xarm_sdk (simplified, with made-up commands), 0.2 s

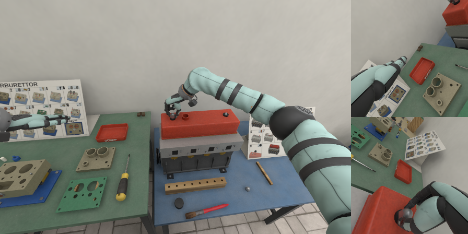R 588 -60 1047, 0 -1 -100, 44 90 -1, 7, tips 11 26 104, 13 53 105, 6 37 52. L 437 325 1107, -1 0 -100, -98 21 1, 25, tips 46 -87 63, 22 -120 81, 4 -129 86. Base. Head -7 34. Camera 129 -10 1414, 77 -11 -63, -13 -99 1
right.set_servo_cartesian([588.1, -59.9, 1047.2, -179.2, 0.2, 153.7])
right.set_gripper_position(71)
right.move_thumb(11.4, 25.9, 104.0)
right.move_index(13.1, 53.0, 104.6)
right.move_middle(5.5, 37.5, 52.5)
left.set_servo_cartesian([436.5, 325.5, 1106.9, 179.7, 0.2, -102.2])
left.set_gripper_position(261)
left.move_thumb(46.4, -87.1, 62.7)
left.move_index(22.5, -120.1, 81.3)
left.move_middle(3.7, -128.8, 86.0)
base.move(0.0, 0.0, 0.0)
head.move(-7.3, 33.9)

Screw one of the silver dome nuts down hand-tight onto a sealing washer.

right.set_servo_cartesian([588.4, -59.5, 1045.8, -180.0, 0.4, 127.0])
right.set_gripper_position(0)
right.move_thumb(13.1, 39.9, 99.3)
right.move_index(15.0, 40.6, 100.3)
right.move_middle(5.5, 37.0, 53.2)
left.set_servo_cartesian([437.1, 325.5, 1106.7, 179.6, 0.2, -102.2])
left.set_gripper_position(257)
left.move_thumb(46.5, -87.0, 62.8)
